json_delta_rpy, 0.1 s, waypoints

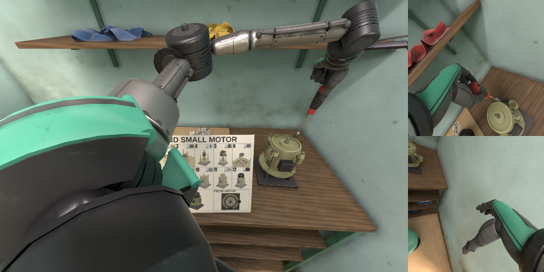R 259 -376 481, 0 0 -100, 99 14 0, 96, tips 15 -12 123, 21 106 124, 4 106 125, -13 107 122, -28 104 102. L 615 240 393, 15 5 -99, -90 -41 -16, 14, tips 15 -27 124, 15 -67 125, 7 -45 63, -10 -43 56, -22 -42 51. Base. Head 57 39. Camera 50 72 587, 42 65 -63, 84 -55 -1

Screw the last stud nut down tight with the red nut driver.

{"right": {"position": {"x": 0.0, "y": -0.4, "z": -0.5}}, "left": {"rotation": {"roll": -6.0, "pitch": -4.2, "yaw": 43.1}, "grip": 0.00, "thumb": {"thumb_x": 5.0, "thumb_y": -37.1, "thumb_z": -16.1}, "index": {"index_x": 7.1, "index_y": 37.1, "index_z": -18.1}, "middle": {"middle_x": 0.0, "middle_y": -0.4, "middle_z": 0.4}, "ring": {"ring_x": -0.5, "ring_y": 0.1, "ring_z": 0.5}, "little": {"little_x": 0.4, "little_y": 0.0, "little_z": 0.0}}, "base": {"forward": 0.4, "left": -0.2, "turn_left": 0.0}, "head": {"pan": -0.8, "tilt": 0.0}}
